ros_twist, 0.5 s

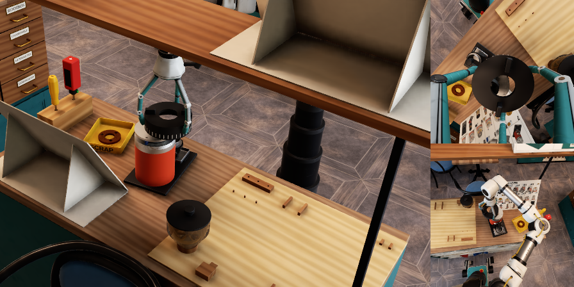R 542 -208 1077, 0 0 -100, 95 30 0, 126, tips 0 -68 199, 61 36 199, -60 36 199. Base. Camera 1653 625 1991, -70 -42 -58, -55 83 6

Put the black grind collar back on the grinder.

twist: {linear: {x: -0.002, y: -0.050, z: -0.045}, angular: {x: 0.00, y: 0.00, z: -0.03}}
gripper: {position: 0.111}
thumb: {thumb_x: 0.000, thumb_y: 0.000, thumb_z: 0.000}
index: {index_x: 0.000, index_y: 0.000, index_z: 0.000}
middle: {middle_x: 0.000, middle_y: 0.000, middle_z: 0.000}
cmd_vel: {linear: {x: 0.000, y: 0.000}, angular: {z: 0.000}}
